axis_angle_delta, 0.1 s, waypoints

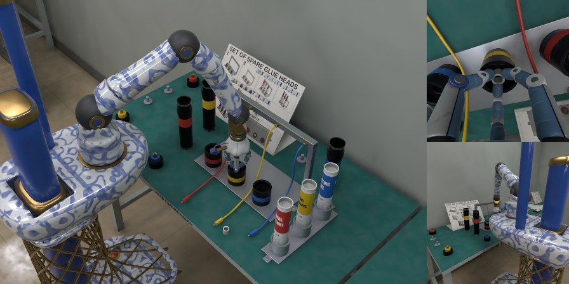R 467 -215 802, 0 0 -100, 73 68 0, 16, tips 0 -15 146, 14 7 146, -15 8 146. Base. Camera -465 -1134 2132, 49 55 -68, 74 -67 0

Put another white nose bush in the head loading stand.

position: 0.0 0.0 0.0; gripper: 1.9; thumb: 0.0 -0.1 0.0; index: 0.1 0.1 0.0; middle: -0.1 0.1 0.0
base: 0.0 0.0 0.0
